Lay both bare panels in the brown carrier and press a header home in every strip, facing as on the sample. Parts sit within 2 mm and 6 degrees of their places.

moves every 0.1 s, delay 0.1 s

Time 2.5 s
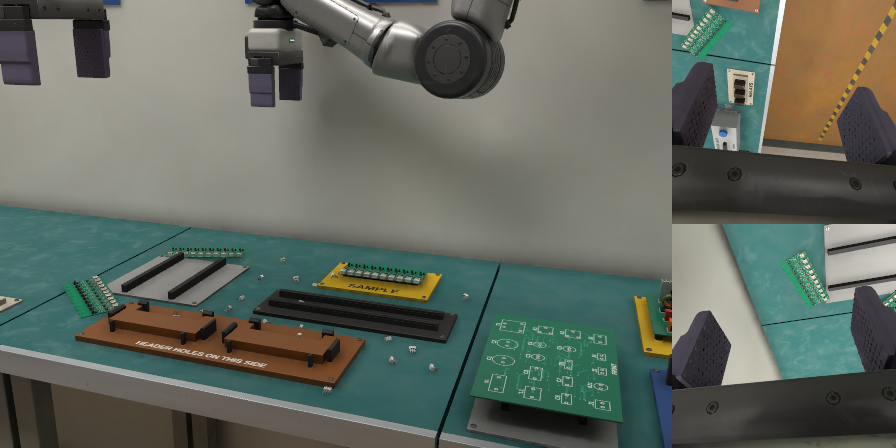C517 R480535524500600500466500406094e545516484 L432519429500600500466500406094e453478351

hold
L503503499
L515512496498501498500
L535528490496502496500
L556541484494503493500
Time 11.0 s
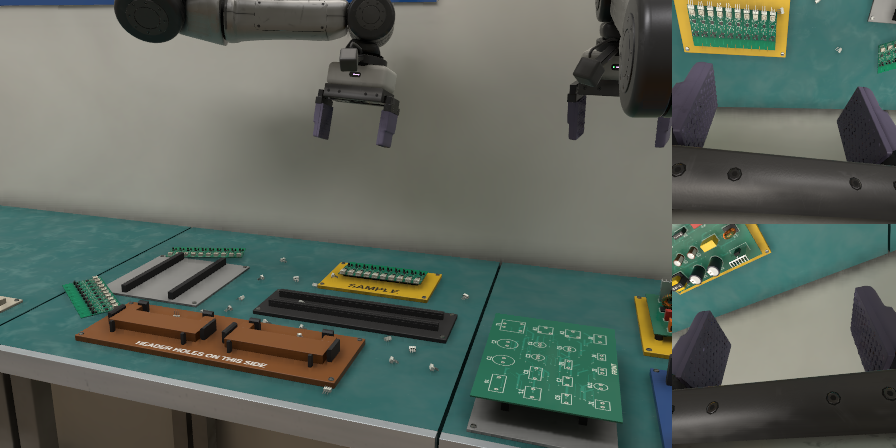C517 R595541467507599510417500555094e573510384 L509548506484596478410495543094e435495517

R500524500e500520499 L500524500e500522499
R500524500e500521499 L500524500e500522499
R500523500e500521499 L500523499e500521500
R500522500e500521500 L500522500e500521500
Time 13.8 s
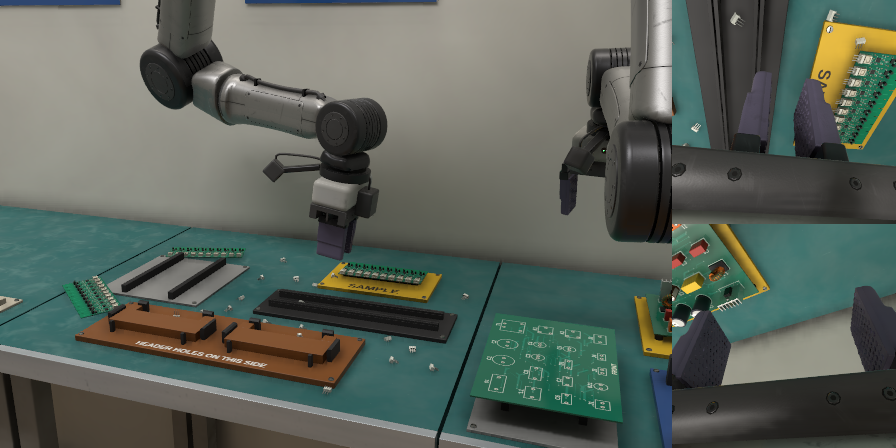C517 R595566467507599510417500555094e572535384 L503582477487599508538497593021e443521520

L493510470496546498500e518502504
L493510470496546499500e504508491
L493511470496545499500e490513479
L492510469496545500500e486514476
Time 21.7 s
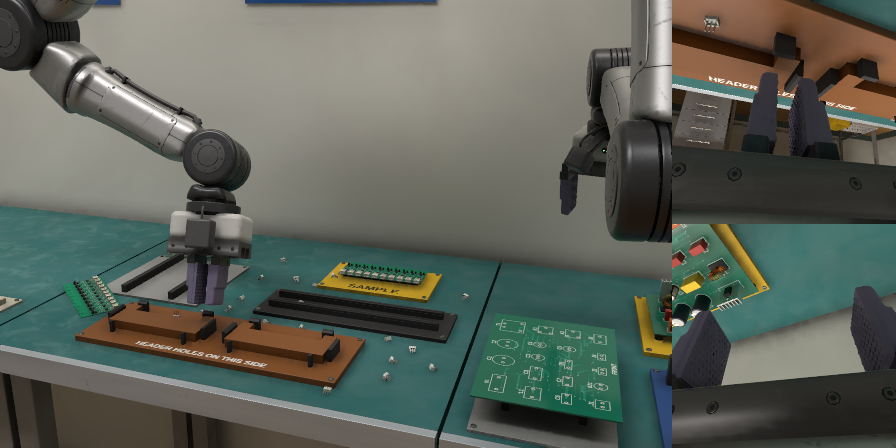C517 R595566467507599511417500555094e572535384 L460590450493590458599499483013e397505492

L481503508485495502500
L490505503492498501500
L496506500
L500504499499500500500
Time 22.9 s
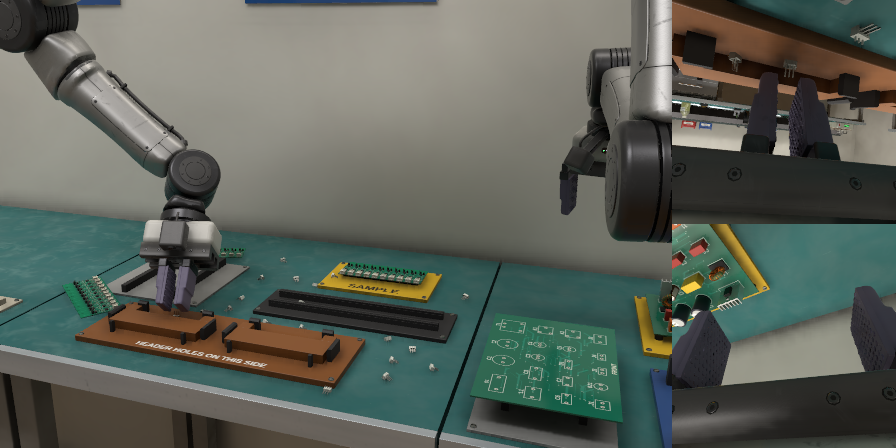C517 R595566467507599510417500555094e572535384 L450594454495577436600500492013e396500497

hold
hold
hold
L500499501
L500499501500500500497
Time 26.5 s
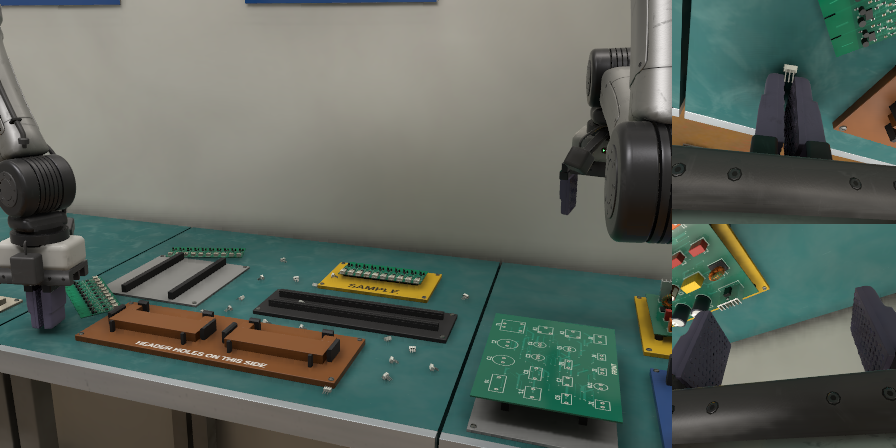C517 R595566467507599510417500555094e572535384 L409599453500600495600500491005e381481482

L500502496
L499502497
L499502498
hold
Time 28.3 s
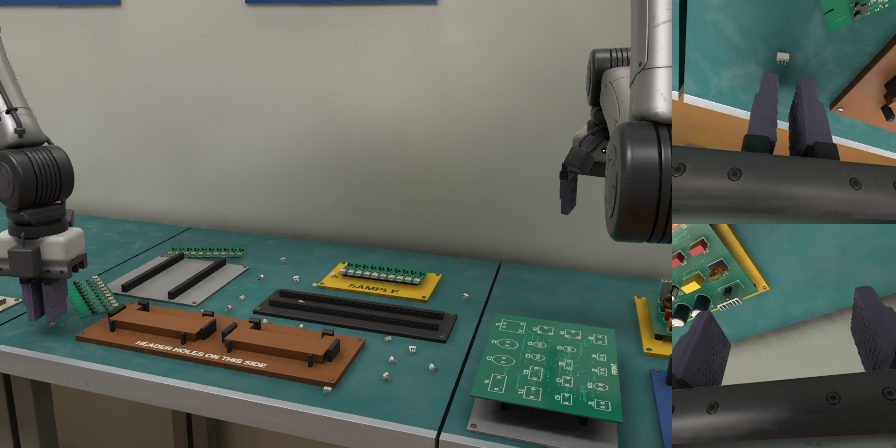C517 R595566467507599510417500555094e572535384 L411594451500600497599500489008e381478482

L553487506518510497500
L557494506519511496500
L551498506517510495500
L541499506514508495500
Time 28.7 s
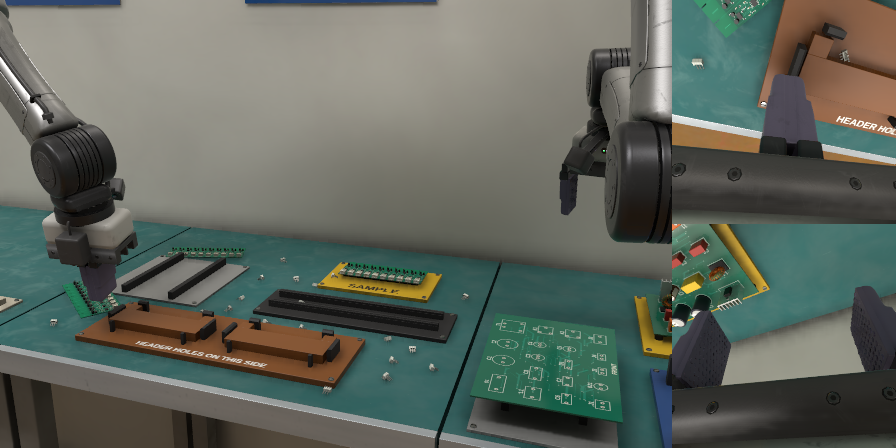C517 R595566467507599510417500555094e572535384 L431588454505598521597500475000e382485477

L527501504510505497500
L517503502506503498500
L508505500
L502505500
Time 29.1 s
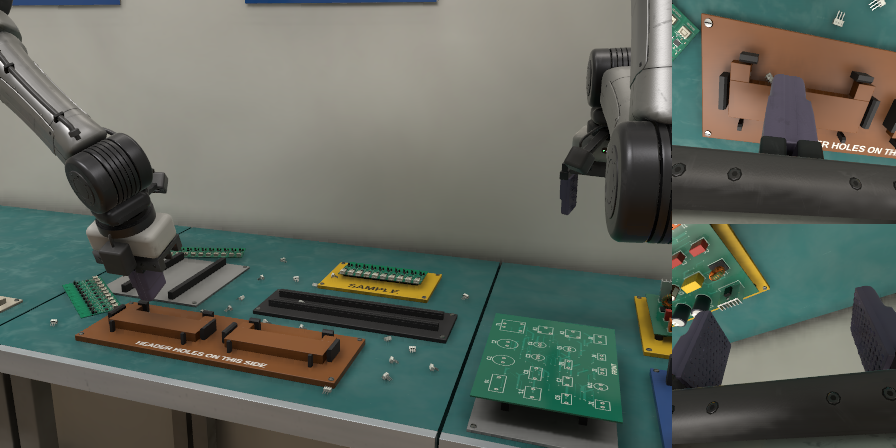C517 R595566467507599510417500555094e572535384 L444589456512593535594500467000e385493472

hold
L499501500
hold
hold
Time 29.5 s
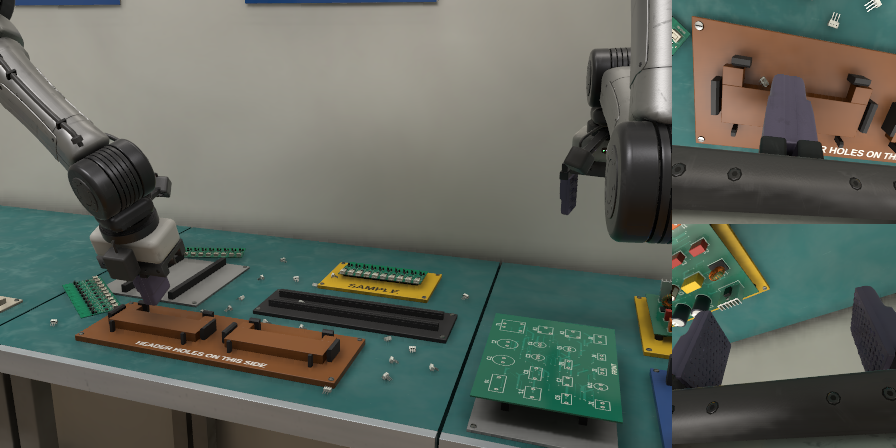C517 R595566467507599510417500555094e572535384 L445590456512593535594500467000e385494472

hold
L498505505
L496509509
L495509510
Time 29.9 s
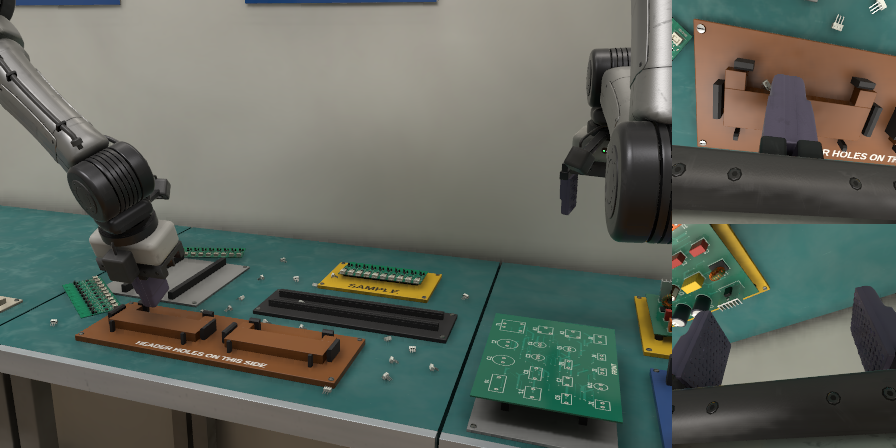C517 R595566467507599510417500555094e573535384 L444591457512593535594500467000e386494472

L496507508
L497506505
L499504503
L501503504
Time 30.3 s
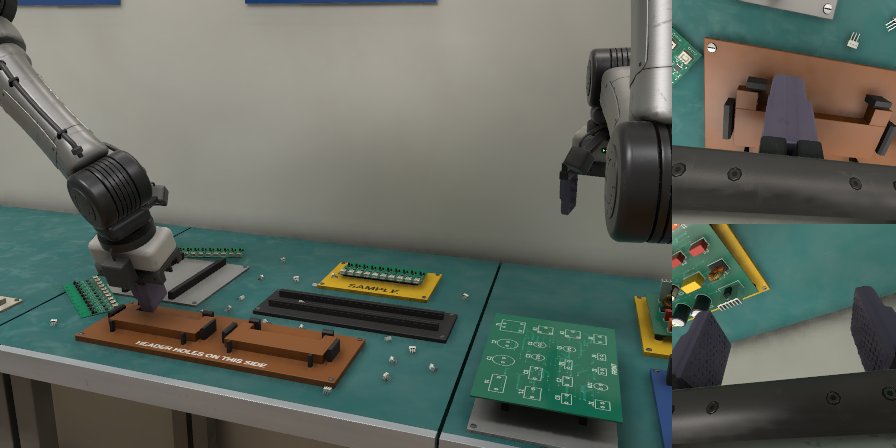C517 R595566467507599510417500555094e573535384 L443594460512593535594500467000e386494473

L502503506
L504503507
L505503509
L506503511
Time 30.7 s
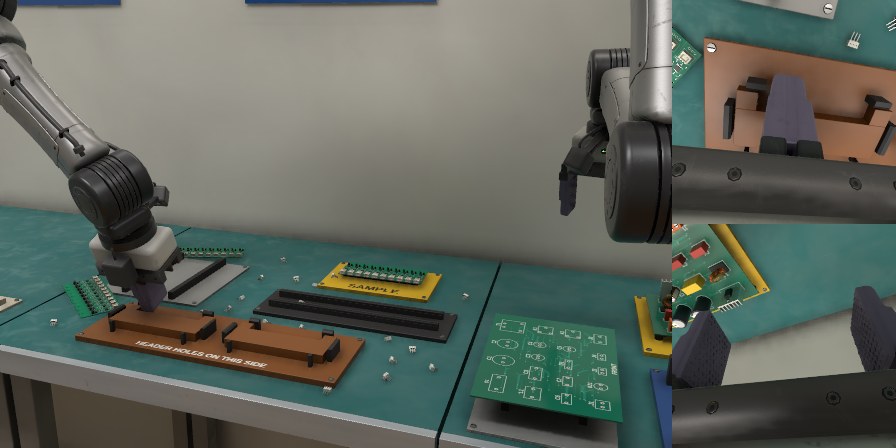C517 R594566467507599510417500555094e573535384 L443594461512593534594500467000e386494474

L504501507
hold
hold
L500498500
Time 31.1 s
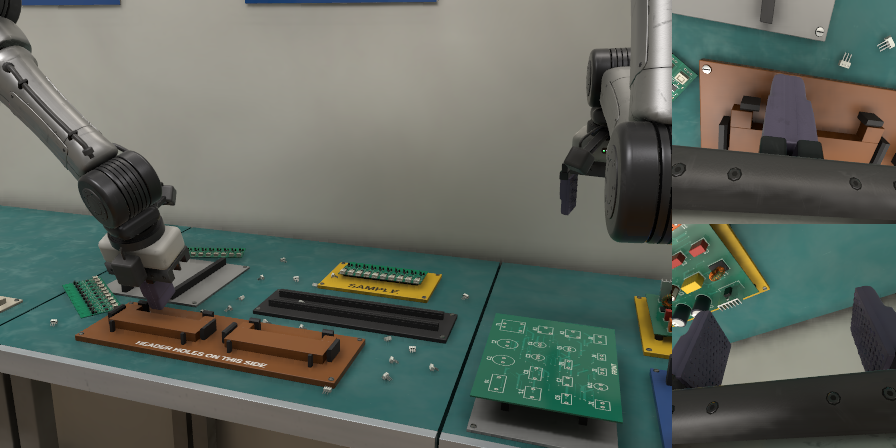C517 R595566467507599510417500555094e572535384 L445595463512593535594500467000e386495474

L500497500500500500534
L500493500
L500490500
L500489500
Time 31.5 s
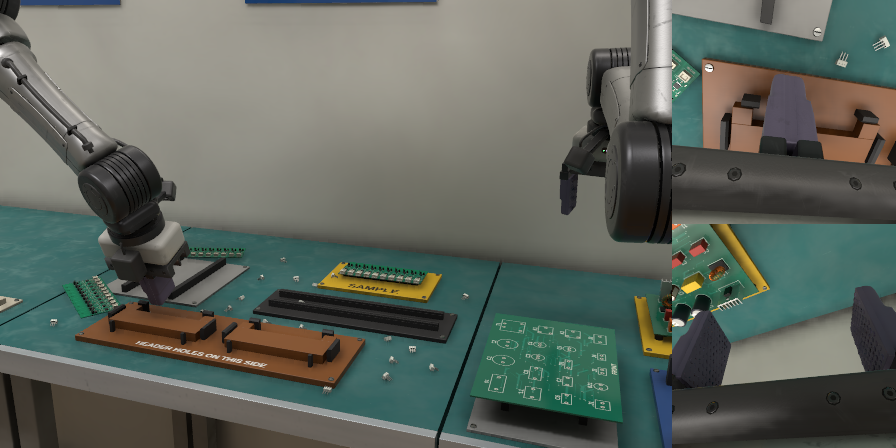C517 R595566467507599510417500555094e572535384 L445593463512593535594500467000e386494474

L499491500
L500495500
hold
hold
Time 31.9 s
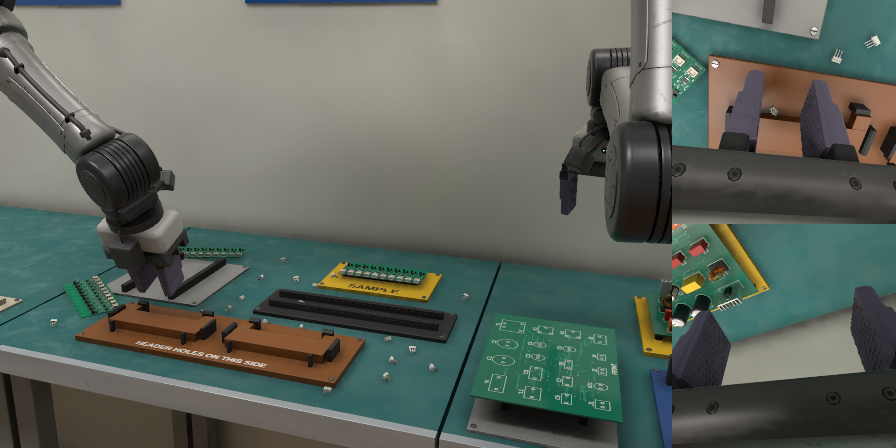C517 R595566467507599510417500555094e573535384 L445589463512593535594500467031e385492475

L500500500
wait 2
L500501499498501501500
L499501498495502502475
L499502498491502503500
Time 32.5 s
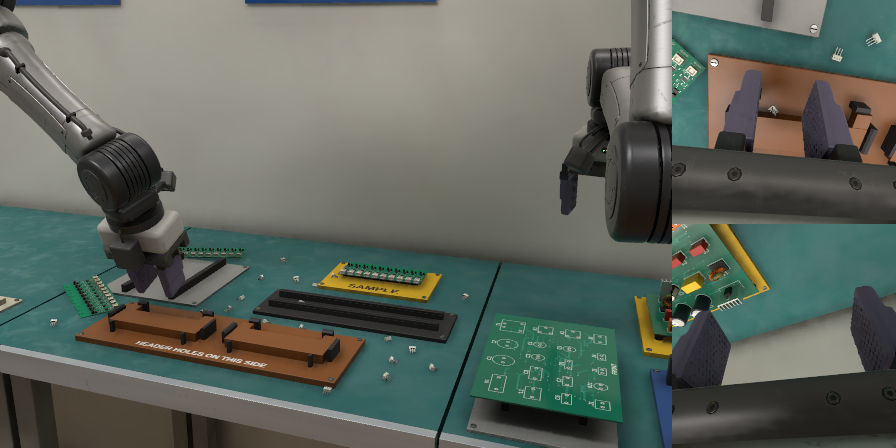C517 R595566467507599510417500555094e573535384 L445589463512593534594500466034e385492475

L498503497487503505500
L498505496483504507500
L497506494481504508500
L498507495485504506500
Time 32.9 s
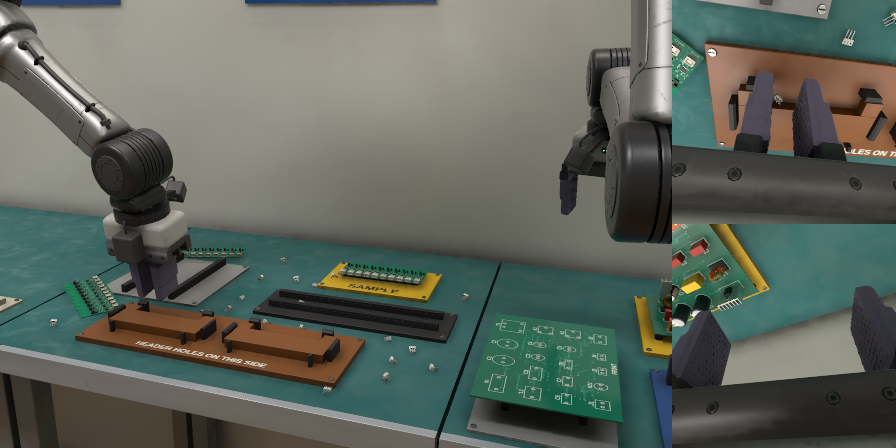C517 R595566467507599510417500555094e572535384 L444591461505599512592500461014e385491480

L499508497491502504500
L500507499496501502500
L500505499
L500503500
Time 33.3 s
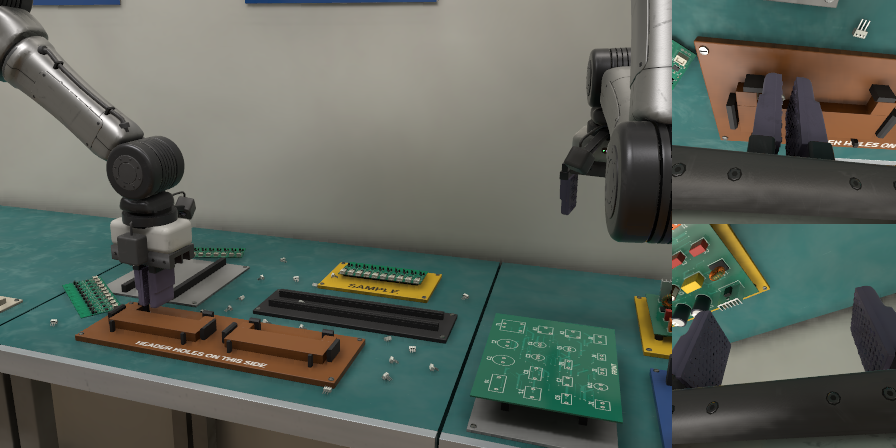C517 R595566467507599510417500555094e572535384 L443594460500600500591500458008e387493483

hold
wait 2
L500499501
L500499501499499500500
L499502501
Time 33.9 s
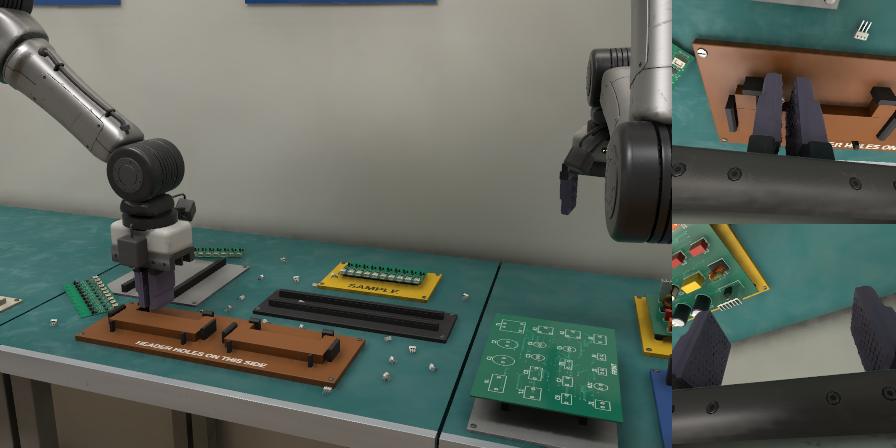C517 R595566467507599510417500555094e573535384 L443595460500600500591500458008e387493482

L500504501500500500500
L500505500
L500505500
L500504500
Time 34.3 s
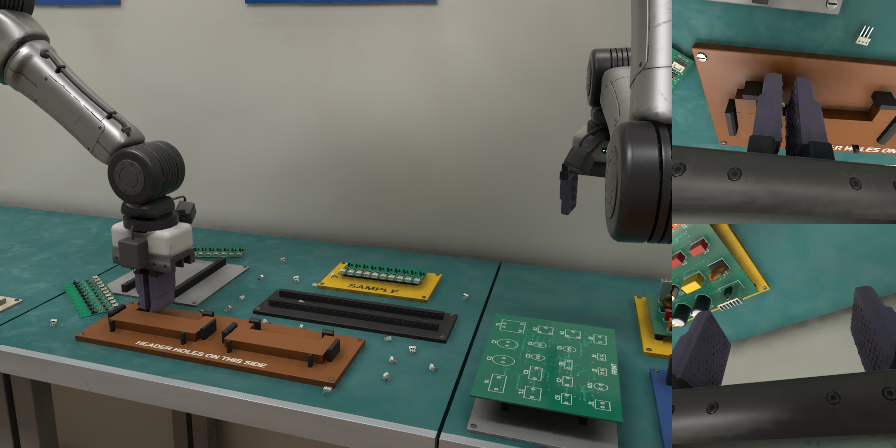C517 R595566467507599510417500555094e573535384 L443596461500600500591500459008e387494483

L500503500
hold
hold
hold
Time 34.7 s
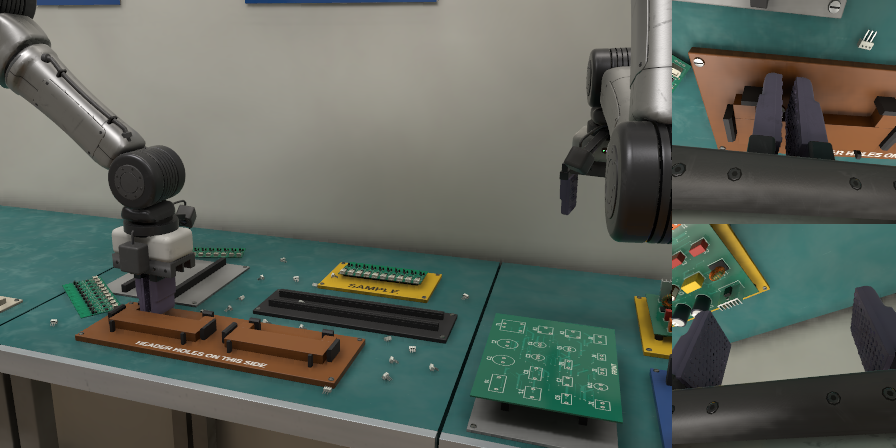C517 R595566467507599510417500555094e572535384 L443597461500600500591500459008e388495482

hold
L499501499500500500497
hold
hold
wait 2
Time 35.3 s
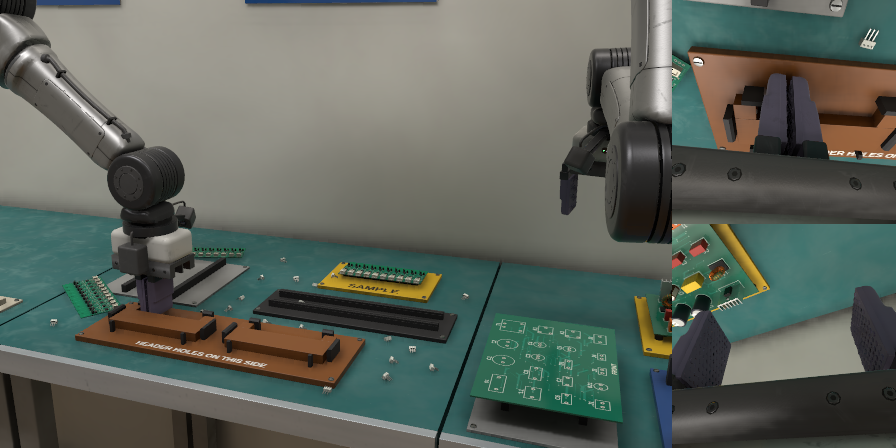C517 R595566467507599510417500555094e573535384 L443597460500600500591500459000e388495482

hold
hold
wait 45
L501498501
L502497502
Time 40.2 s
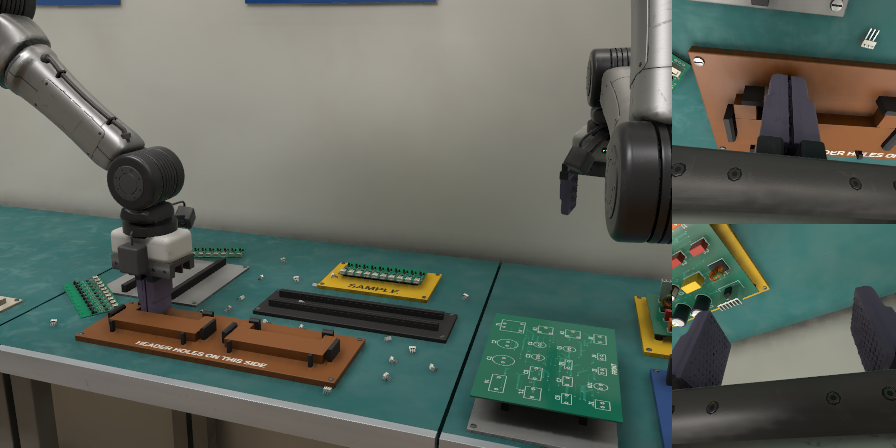C517 R595566467507599510417500555094e573535384 L443597460500600500591500459001e388495482

L502495502
L501494502
L503491503500498500500
L508488508500496500500
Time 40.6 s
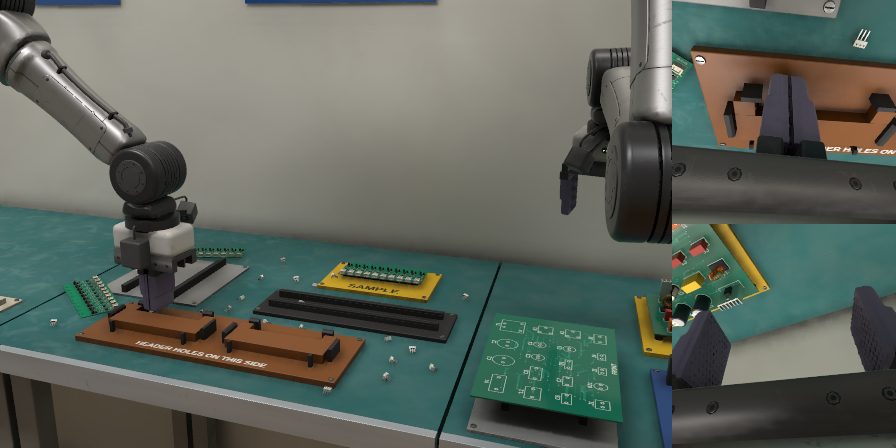C517 R595566467507599510417500555094e573535384 L444595461500600500591500459001e387494483

L520488520500490500500
L532491532500484500500
L542495541500479500500
L547500544500477500500
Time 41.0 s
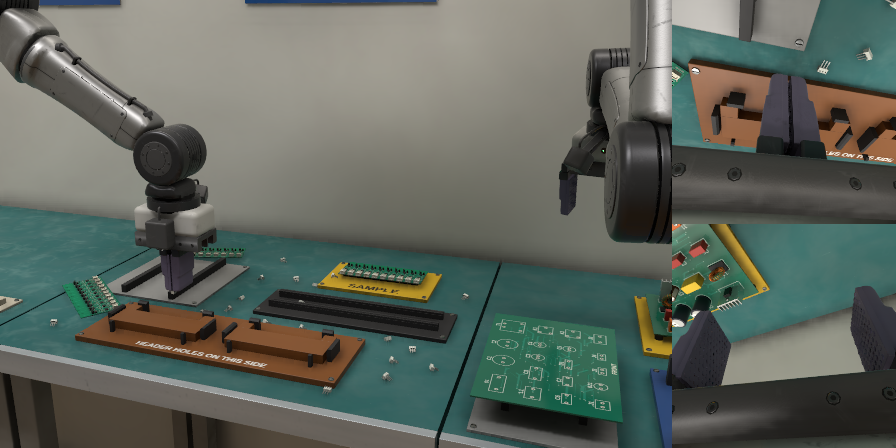C517 R595566467507599510417500555094e572535384 L450591467500600500595500469001e389495485

L544506542500478500500
L538512537500481500500
L524516524500488500500
L511517511501494500500
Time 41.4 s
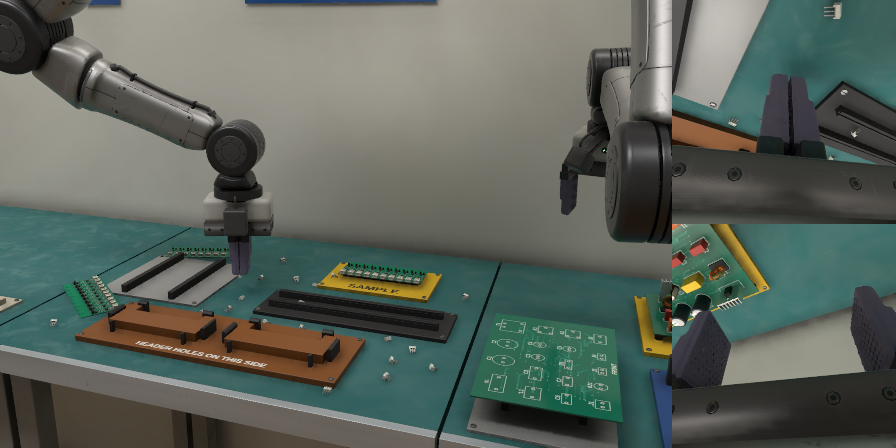C517 R595566467508599510417500555094e572535384 L470593487500600499600500504001e398508489

L503513503
L500508500
L500504500
L500502499
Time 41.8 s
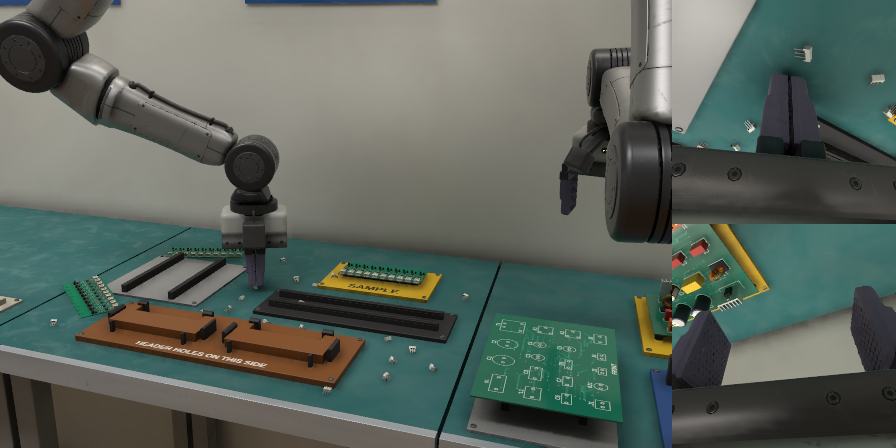C517 R595566467507599510417500555094e572535384 L473598490500600500600500510001e402512489

hold
L499500500500500500514
hold
hold
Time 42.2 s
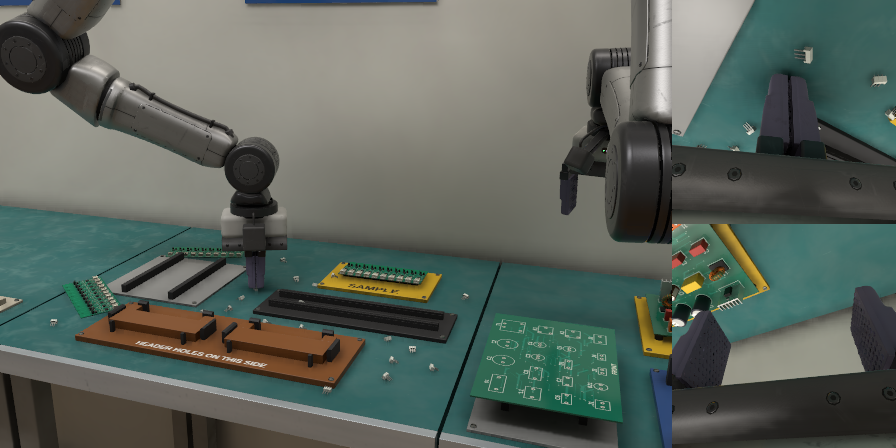C517 R595566467507599510417500555094e573535384 L473599490500600500600500510001e402512489

hold
hold
hold
hold
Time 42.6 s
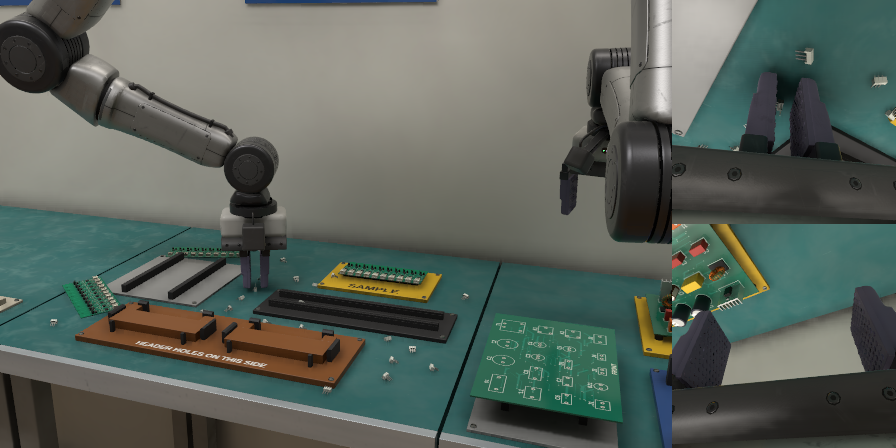C517 R595566467507599510417500555094e573535384 L473599490500600500600500510014e402512489

hold
L500496500
L499492501500498500500
L496487506500492500500
L491484512500485500500
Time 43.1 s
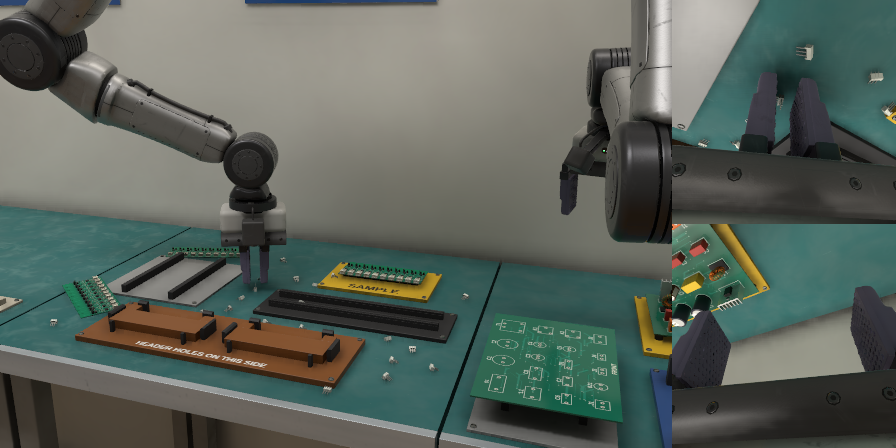C517 R595566467507599510417500555094e573535384 L473597491500600500599500512014e401511489

L484487523500473501500
L478492531500461501500
L475495535500455501500
L473498536499454502500
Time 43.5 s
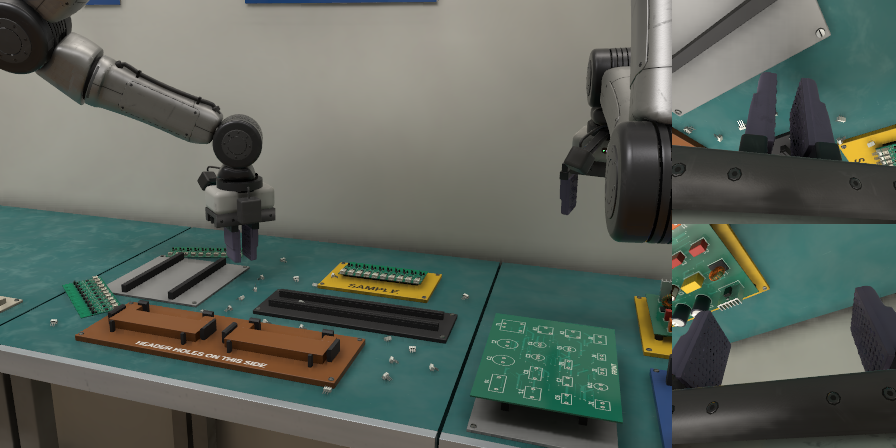C517 R595566467507599510417500555094e573535384 L467592499499600500588501548014e397505490

L473500537499454501500
L474501537499455501500
L476504533499459501500
L480508528500465501500
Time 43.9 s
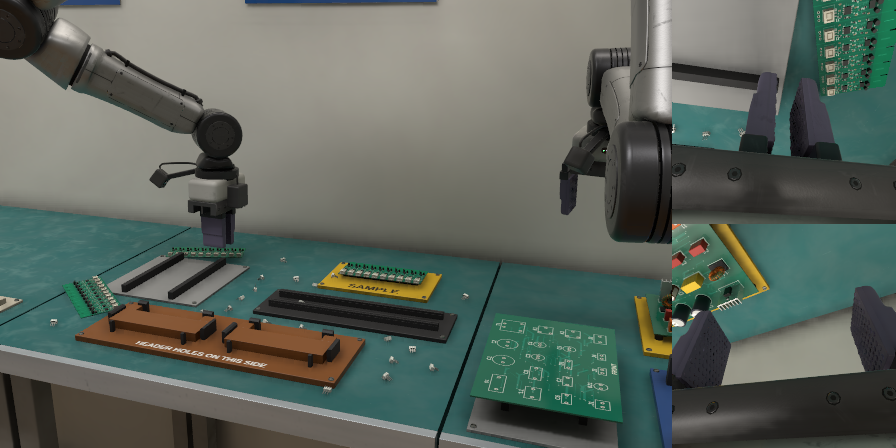C517 R595566467507599510417500555094e573535384 L455592515498600497537503593014e393500490

L487511518500476501500
L493512509500487500500
L498510503500495500500
L500507500
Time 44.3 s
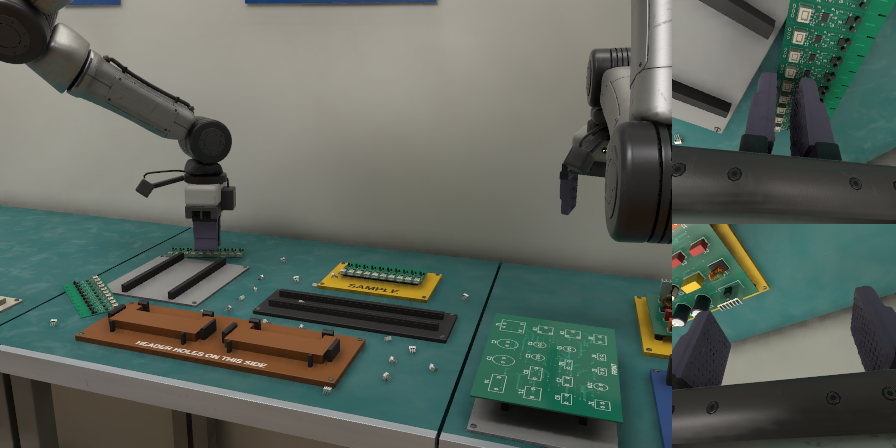C517 R595566467507599510417500555094e573535384 L449596524499600496499504600014e394501490

hold
hold
hold
L500502501
L500503501
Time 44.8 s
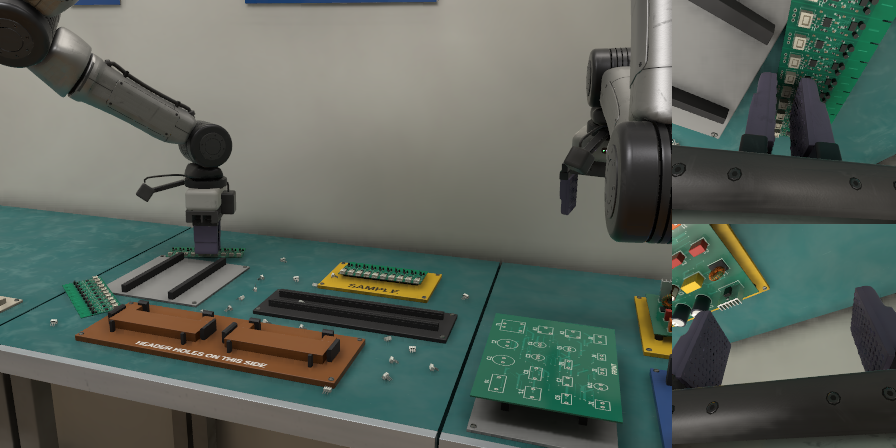C517 R595566467507599510417500555094e572535384 L449598524498600496498504600014e395503490

L500503501
L500502501
L500502500501501499500
L501502500
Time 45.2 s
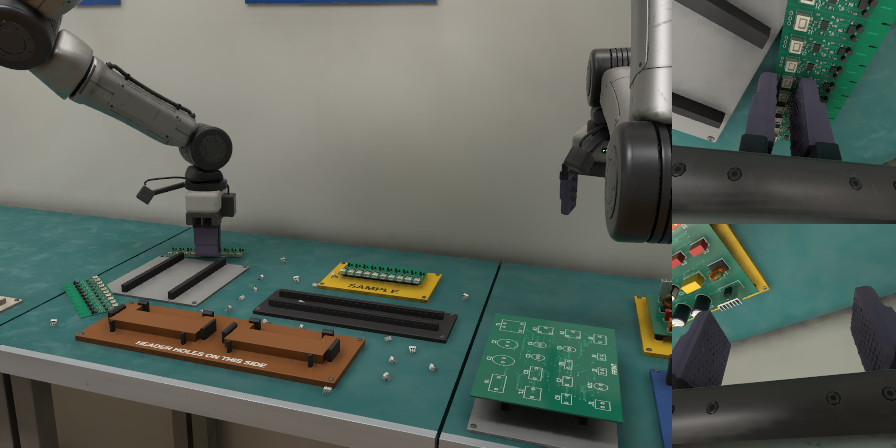C517 R595566467507599510417500555094e572535384 L448599524498600496499504600014e395503490

L500501500500500500500
hold
hold
L500500500500500500495
hold
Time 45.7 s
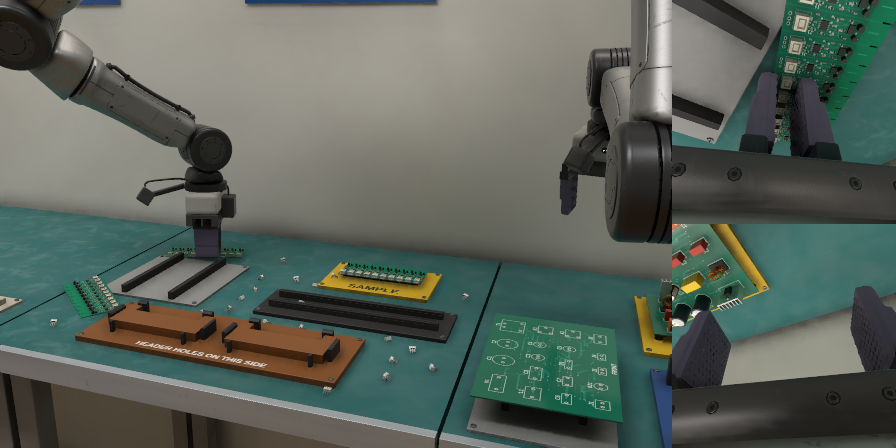C517 R595566467507599510417500555094e572535384 L449599524499600496499504600014e395504490

hold
hold
hold
L500500500500500500497
hold
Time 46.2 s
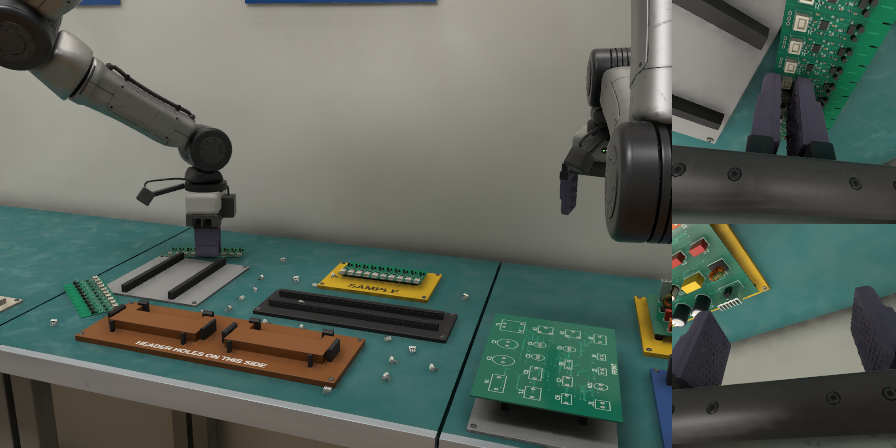C517 R595566467507599510417500555094e573535384 L449599524499600496499504600009e395504490

L500500500500500500497
hold
hold
L500497499500500500504
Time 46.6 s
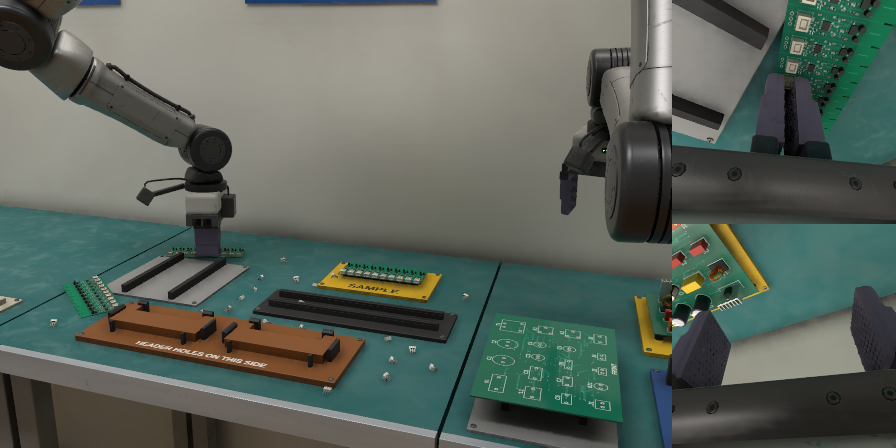C517 R595566467507599510417500555094e573535384 L449599524499600496499504600005e395504490

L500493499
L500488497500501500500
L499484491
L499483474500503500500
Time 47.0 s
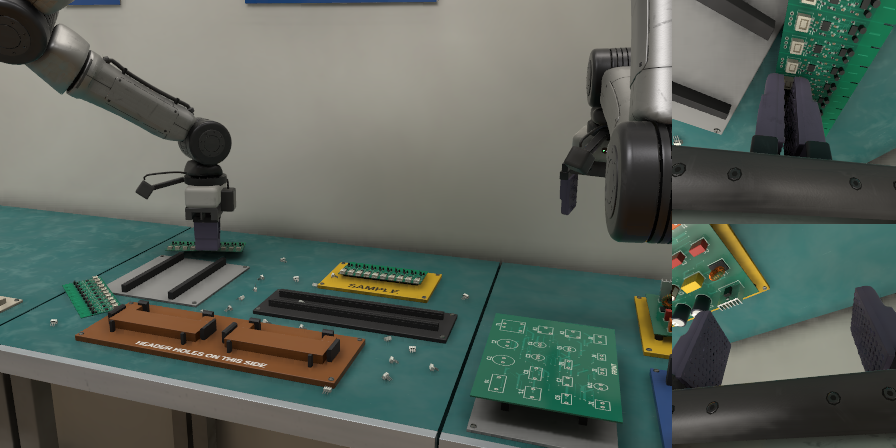C517 R595566467507599510417500555094e573535384 L449596524499600496500504600005e394502490

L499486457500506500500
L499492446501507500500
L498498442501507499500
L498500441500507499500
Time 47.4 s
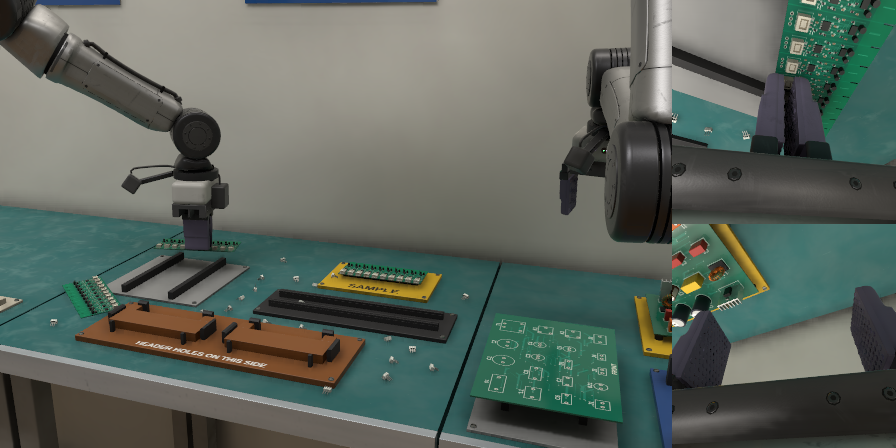C517 R595566467507599510417500555094e573535384 L448591504499600498508502600005e388495486

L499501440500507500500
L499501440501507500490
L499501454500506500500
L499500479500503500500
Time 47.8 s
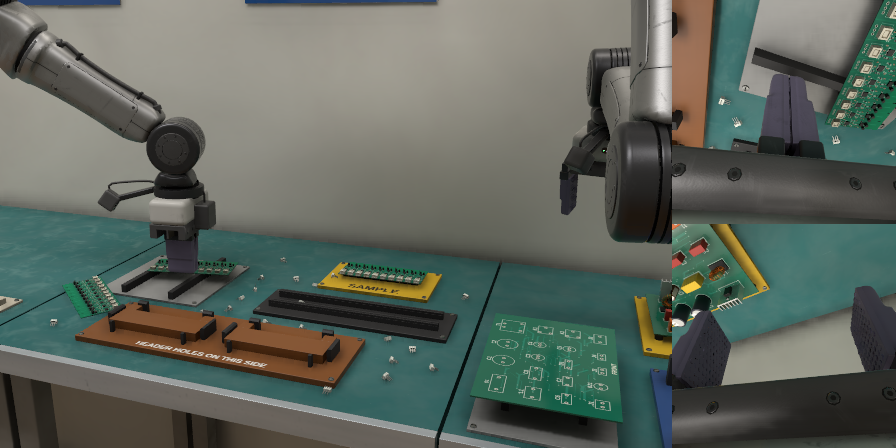C517 R595566467507599510417500555094e573535384 L448591481499600499517501598000e385492477

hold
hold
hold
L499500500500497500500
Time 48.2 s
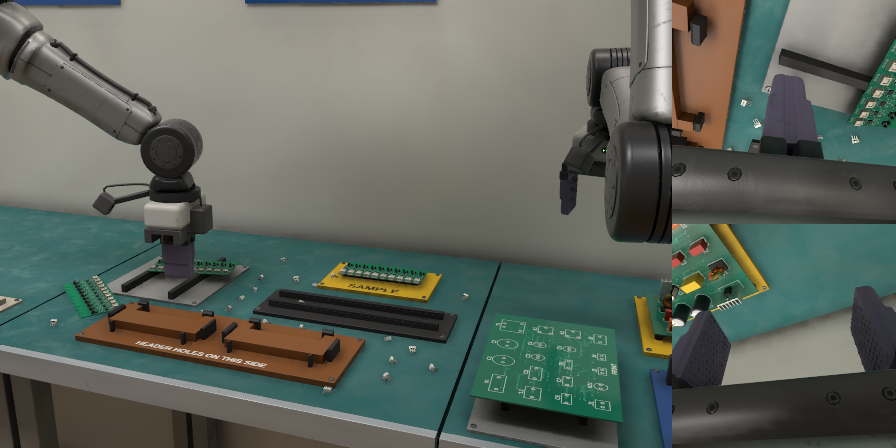C517 R595566467507599510417500555094e572535384 L448591476499600499520501598000e385492475

L497500501500493500513
L494500501500487500500
L491500501500480500500
L487500501500469499500
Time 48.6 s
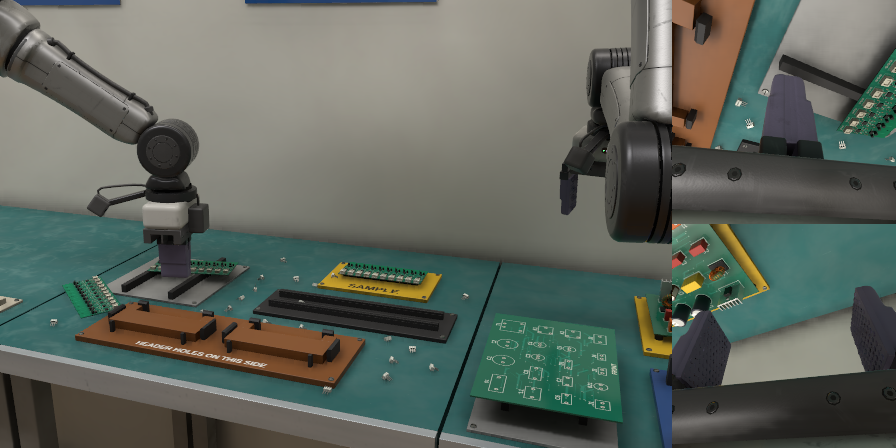C517 R595566467507599510417500555094e573535384 L446591476499600499505501600001e384491474

L483501502500460499500
L480501502499455499500
L480500503500453499500
L480500503500453499500
